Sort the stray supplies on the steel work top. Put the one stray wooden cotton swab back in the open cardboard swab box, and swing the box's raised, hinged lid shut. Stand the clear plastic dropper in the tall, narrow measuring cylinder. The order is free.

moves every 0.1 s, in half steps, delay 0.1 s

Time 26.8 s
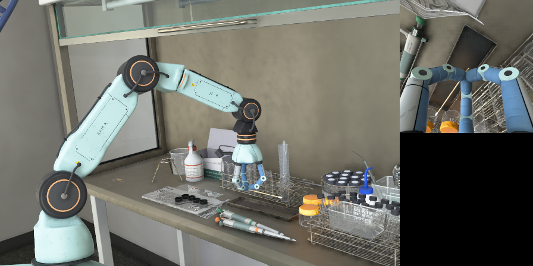C512 R526618600495600496574507567001t500490633i507504632m493504633e454523575

hold
hold
R495482520506504500500m504498497
R489460543514506501500t500503498m503498497
R484446565520508501500i497498498
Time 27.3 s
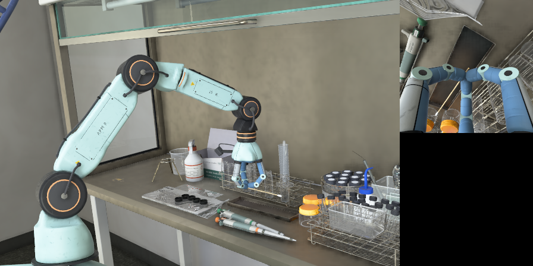C512 R525616603495600499575505566001t500491633i507504632m493504633e452521575

R483442577522510503500m503498498
R483444583522508503500i498498498
R481448589522508503500
R481452591522508505500
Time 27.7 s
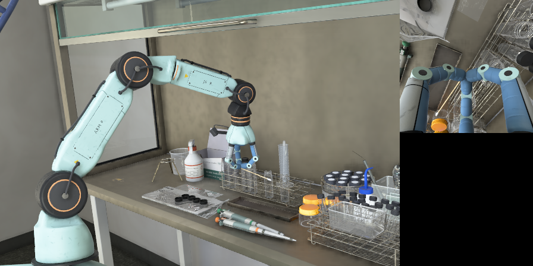C512 R521603621493599515579496561001t500491633i507504632m493504632e449520577

R481454591522506507500
R480456593522504507500
R478460595522504507500t500502499
R478462597522504507500
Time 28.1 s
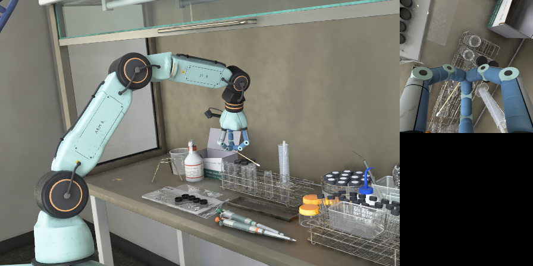C512 R517594639490595528582492557001t500491632i507504632m493504632e449521580

R478466595519502509500
R478470597521502511500
R476472597521502511500
R472476597521502511500
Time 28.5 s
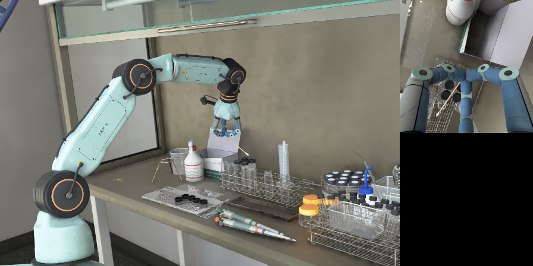C512 R512586661484589542584489554001t500491632i507504632m493504632e451526585

R470480598523500513500
R468486596525498514500
R469492590525498516500
R474498571519498513500
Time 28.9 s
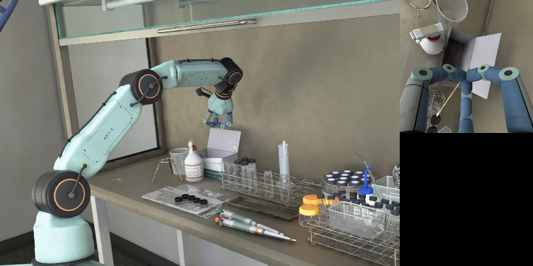C512 R505581683476579556585489552001t500491632i507504632m493504632e454534592

R481502549515498509500
R491502523510500507500
R498502506
hold
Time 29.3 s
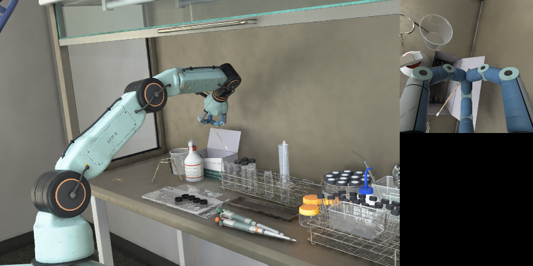C512 R500580694470571564585490552001t500491632i507504632m493504632e455540596

hold
R500528498
R500558498
R500576498
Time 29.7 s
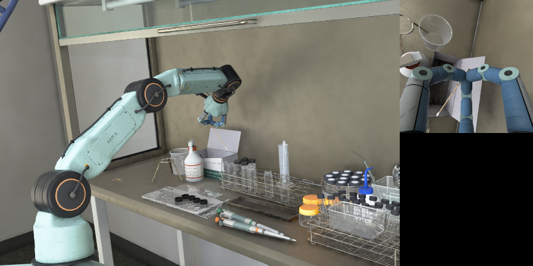C512 R500583694469570564585490552001t500491632i507504632m493504632e455540596

R500582498500500502500
R500572498
R500554498
R500542498
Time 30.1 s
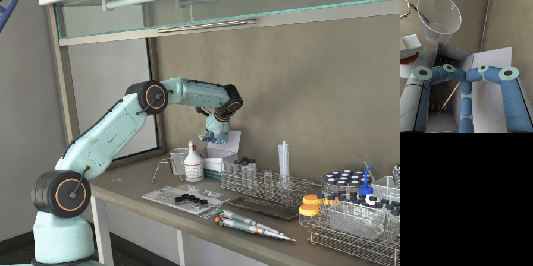C512 R500599694469570564585491552001t500491632i507504632m493504632e456542597

R500532498m502498498
R500516500t500500499i500500499m500500499
Rt500497500i503502500m497501500
Rt500495500i505503500m495503500
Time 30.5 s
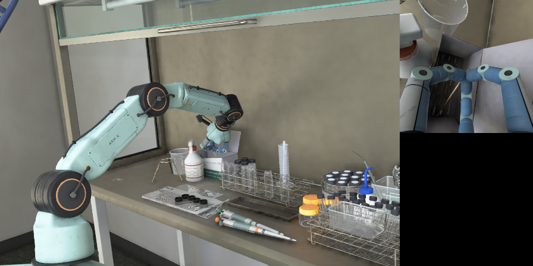C512 R500606694469570564585490552001t500491632i507504632m493504632e456543598

R500500500t500495501i505503501
hold
Ri502501500m498501500
hold
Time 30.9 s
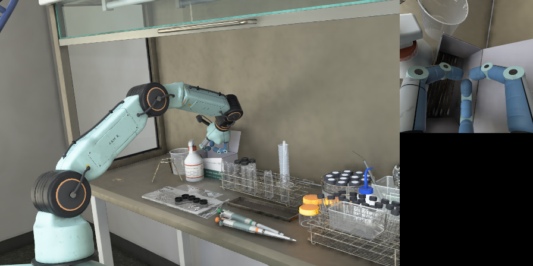C512 R500606694469570564585490552011t500486632i512507633m489507632e456543598

hold
hold
hold
R500488500t500496500i503502500m497502500
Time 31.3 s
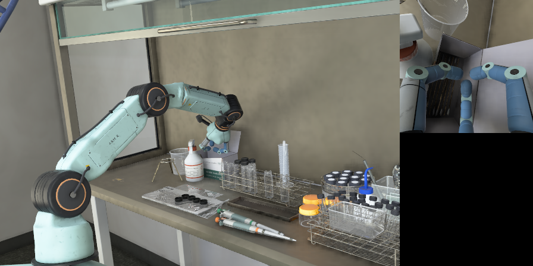C512 R500606694469570564585490552013t500486633i513507632m487507632e456543598

R500476500502502500500t500494500i505503500m495503500
R500466500506502500500t500493500i506503500m494503500
R502460498508502500500
R508456494510504499500t500494500i505503500m494503500
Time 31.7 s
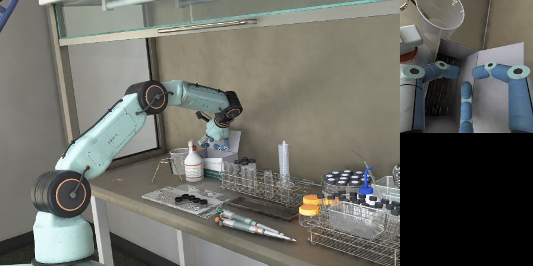C512 R500602694469568566586489551022t500480633i516510632m484510632e456541597

R512454493512504499500i504503500
R519456489514504499500t500493500i506504500m494504500
R527456488516504499500t500496500
R529458486516504499500t500493501i506503501m494504501
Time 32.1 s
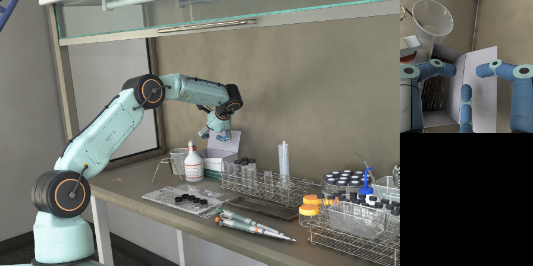C512 R503592693472563573587484547035t500474633i522513632m478513632e454536593

R529460486518506497500t500496500i504502500m496502500
R529460486518506497500t500494504i507504505m494504505
R529462486518504499500t500496504i506503506m494503506
R529464486518504499500t500493508i507504508m493504508
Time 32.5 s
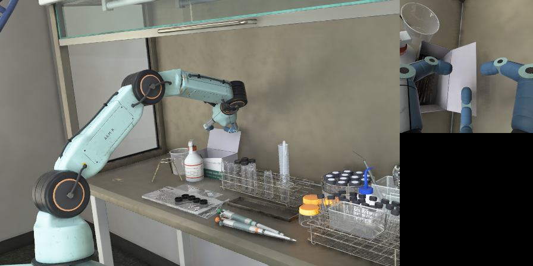C512 R511581689476551582588476540051t500467635i529517635m471517635e456533589

R527466488516506499500t500496505i504502505m496502505
R522480493512504499500t500493508i505503507m495503507
R520500501508502498500t500497503i502501503m498501503
R516510505t500493505i505503505m495503505
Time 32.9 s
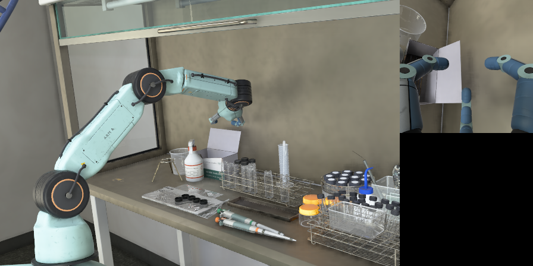C512 R515575687479543588589472535064t500461642i535520642m465520642e457532587

R508512504t500495502
R502508502
hold
hold
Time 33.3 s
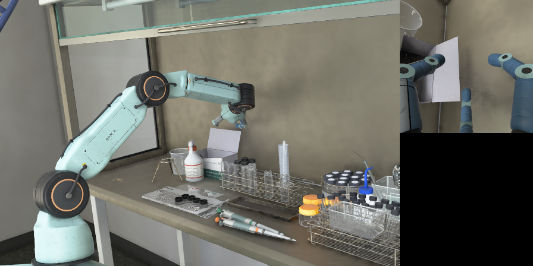C512 R518577688480542589589471534077t500454646i540523647m460523647e459535587

R513514511
R523530521
R511544511
R490542491
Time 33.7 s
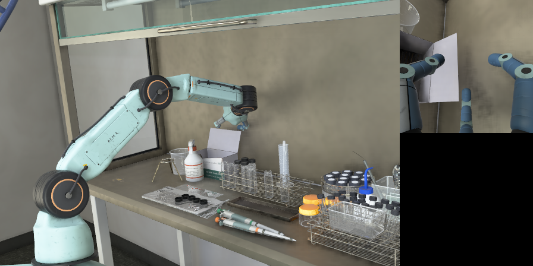C512 R521582691479542588589471535077t500454646i540523647m460523647e462540589

R468518472496496496500
R452500459490494491500
R447502455487490487500
R447514455485486485500
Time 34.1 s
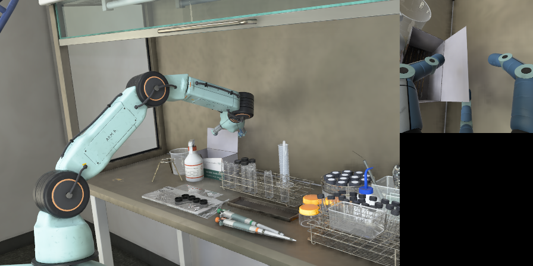C512 R513585684479546586587469538077t500454646i540523647m460523647e455530586

R452528459481486485500
R456536465481486485500
R463540474485488487500
R475540480488490491500
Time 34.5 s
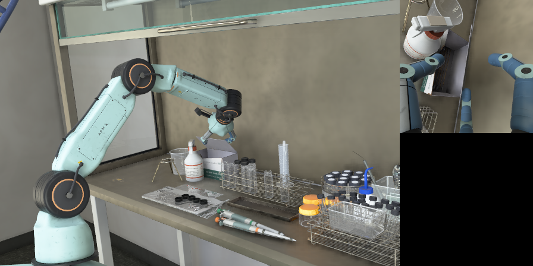C512 R504591676477558579579465549077t500454646i540523647m460523647e449524584

R485534487492492494500
R490530491
R494526494496498498500
R496522496
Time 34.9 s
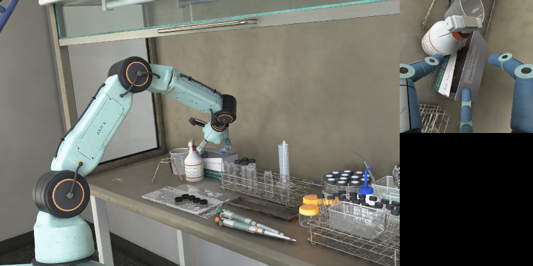C512 R499599673476563574575463555077t500454646i540523647m460523647e448523585

hold
R498504500
Rm498498500
hold
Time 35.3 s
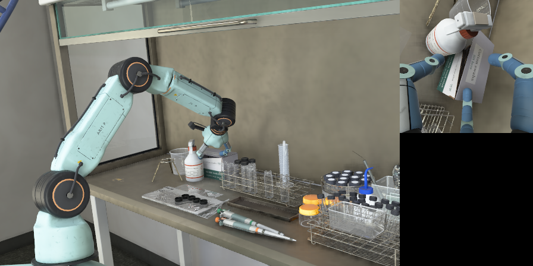C512 R499602672477564573574463556076t500454646i540523647m462525647e448524585

R500498502m498497500
R502476498
R506450492m498497500
R519432477m499500500
R532428466m500501500
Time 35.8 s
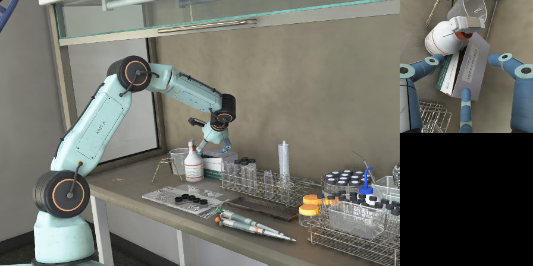C512 R500594671476564573574463556076t500454646i540523647m460521647e446521582

R528444470
R519462479
R511480491
hold
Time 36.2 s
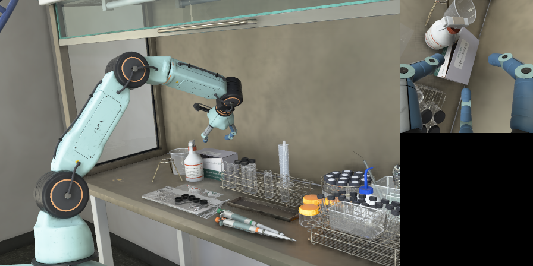C512 R505584665476564573574464556076t500454646i540523647m460522647e447520580

hold
R500500500
hold
hold
